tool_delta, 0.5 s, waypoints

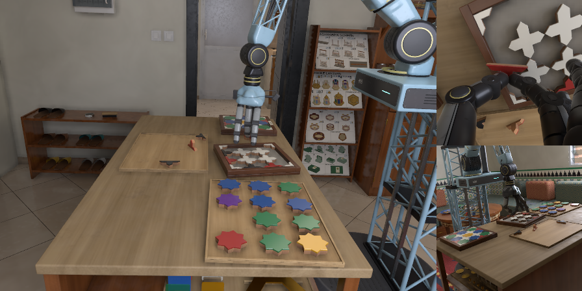R 128 378 1194, 0 100 0, -20 0 -98, 0, tips 0 -13 175, 30 95 176, 0 8 177, -30 96 176. Base. Camera 466, 1 34 94, 100 -4 0

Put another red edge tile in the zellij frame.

R596511513500501459500t500523488i500500500m500466479r500499500 B500500500
